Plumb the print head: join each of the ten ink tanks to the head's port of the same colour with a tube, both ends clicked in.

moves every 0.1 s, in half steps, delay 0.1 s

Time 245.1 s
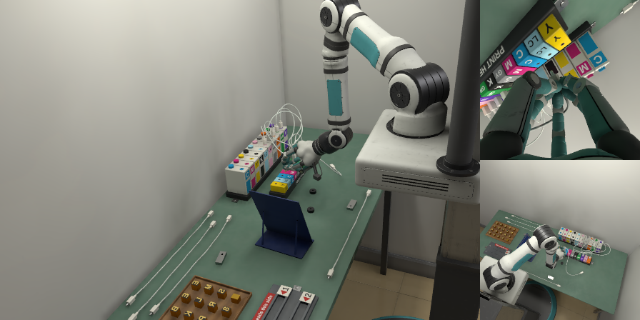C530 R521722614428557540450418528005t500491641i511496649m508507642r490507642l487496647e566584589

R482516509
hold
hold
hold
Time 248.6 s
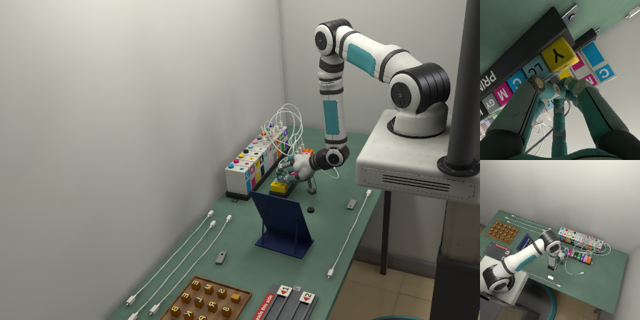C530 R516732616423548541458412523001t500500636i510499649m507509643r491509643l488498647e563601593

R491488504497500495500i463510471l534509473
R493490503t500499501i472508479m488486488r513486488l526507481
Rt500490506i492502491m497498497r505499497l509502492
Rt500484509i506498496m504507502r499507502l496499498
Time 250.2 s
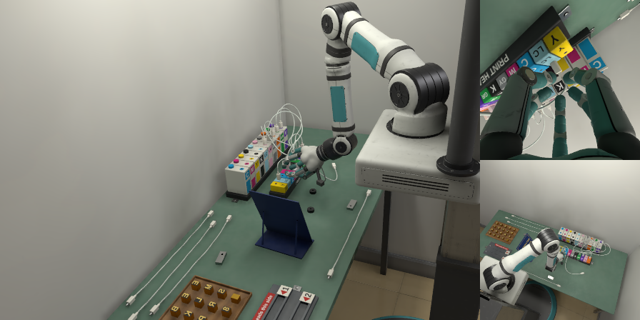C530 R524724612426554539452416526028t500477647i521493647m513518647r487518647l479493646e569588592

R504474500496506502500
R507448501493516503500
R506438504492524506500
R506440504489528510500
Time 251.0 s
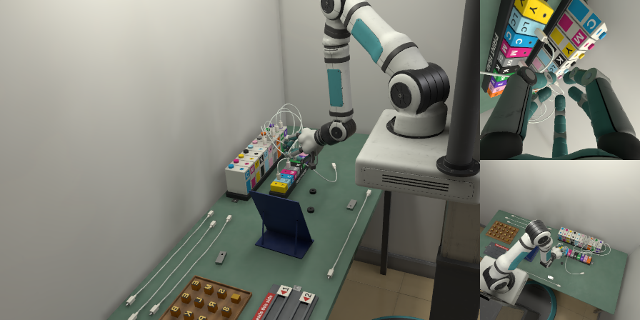C530 R526704614435553555473417548028t500478647i521493647m513518647r487518647l479493646e567571581

R506450504492530515500
R506452504493530517500
R506454504493530519500
R506454504493530519500
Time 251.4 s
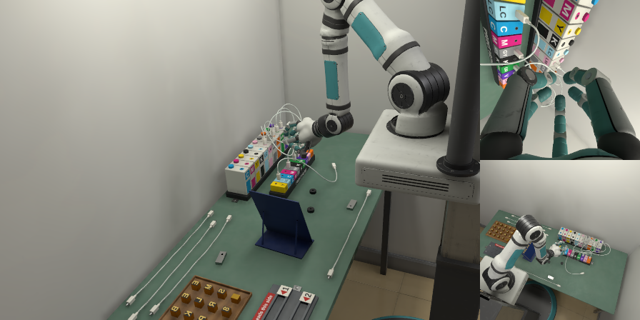C530 R528694615443549566496418557028t500478647i521493647m513518647r487518647l479493646e565562573

R506454504493530519500
R506456504494528520500
R506458504495528522500
R506458504496528524500
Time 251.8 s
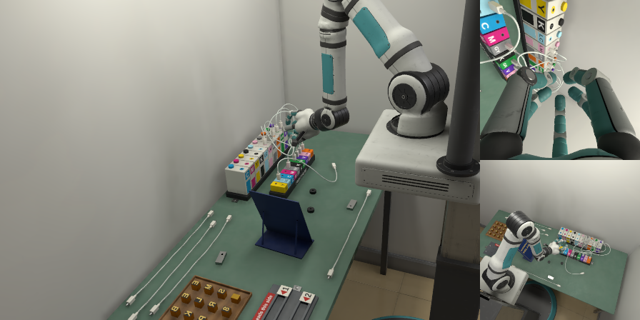C530 R529684617452545576522423559028t500478647i521493647m513518647r487518647l479493646e564555564

R506460504498526523500
R507462506498526523500
R509464509498526523500
R511466508498526523500
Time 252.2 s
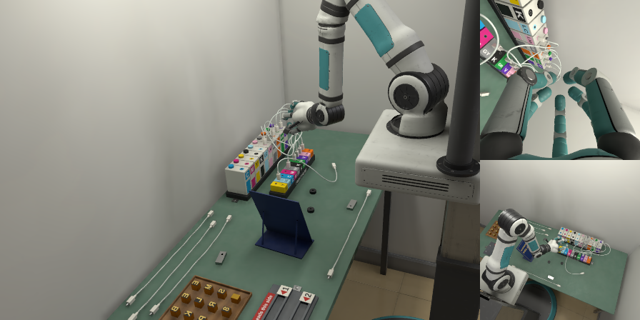C530 R530675618461539583547430554028t500478647i521493647m513518647r487518647l479493646e564550557

R511466510499526525500
R512470512499526525500
R513472514499526525500
R515474513499526525500
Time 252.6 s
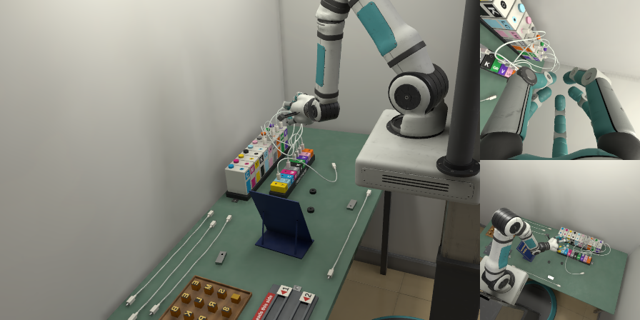C530 R533668621472534590569442544028t500478647i521493647m513518647r487518647l479493646e565547552

R516476515499526525500
R517478516500526524500
R518482518500526524500
R518486520500526524500
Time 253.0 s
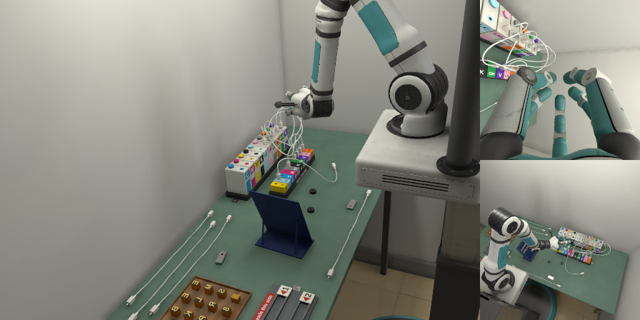C530 R536663624484530594586458528028t500478647i521493647m513518647r487518647l479493646e565546549

R521488521500526524500
R521492521500526524500
R521494521500526524500
R520496519502526523500
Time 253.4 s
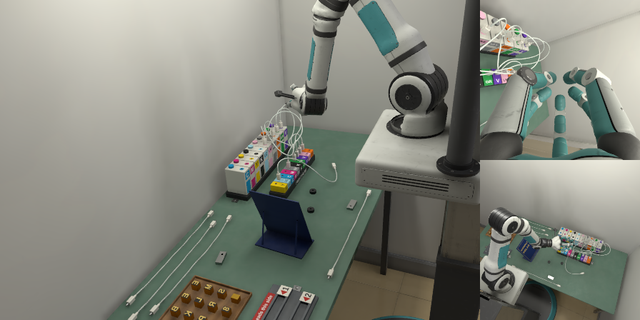C530 R540661629497528596596475510028t500478647i521493647m513518647r487518647l479493646e565546549

R518496520503526525500
R518498520503526525500
R521500521502526523500
R520502519502526523500
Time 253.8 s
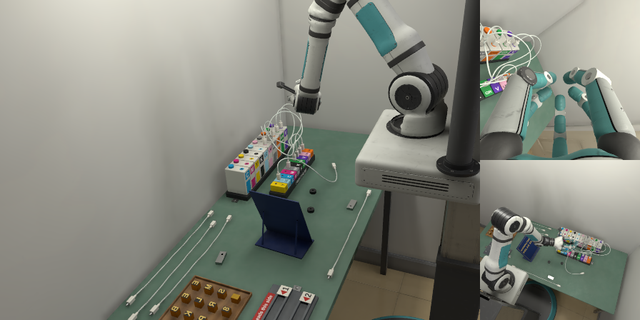C530 R545661634512527595599494490028t500478647i521493647m513518647r487518647l479493646e563548551

R520504519502526523500
R518506520504526522500
R518508518505528524500
R517510516505528524500
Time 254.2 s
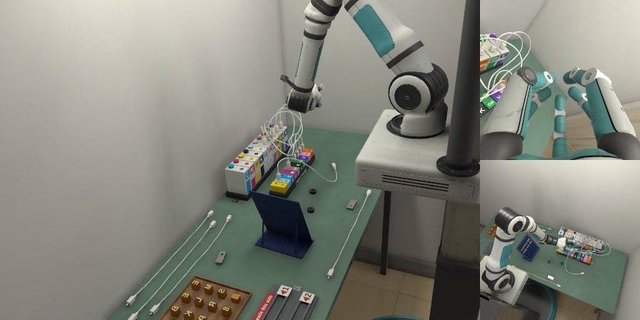C530 R549662638526528592595512470028t500478647i521493647m513518647r487518647l479493646e562550554

R517512516504526522500
R515514517506526522500
R514518515507526523500
R513520514507526523500
